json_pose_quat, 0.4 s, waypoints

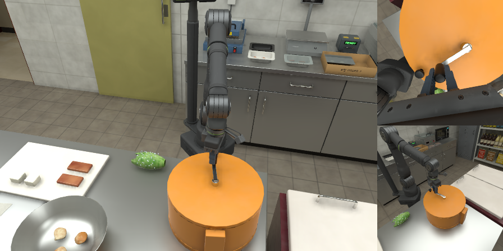R 322 -217 226, -1 -1 -100, 62 -79 0, 24. Camera 924 -699 951, -68 42 -60, 53 85 0
{"arm": {"position": [0.322, -0.217, 0.226], "rotation": [0.002, 0.945, 0.327, -0.005], "gripper": 0.024}}

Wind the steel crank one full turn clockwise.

{"arm": {"position": [0.360, -0.185, 0.223], "rotation": [0.001, 0.999, 0.035, 0.001], "gripper": 0.000}}
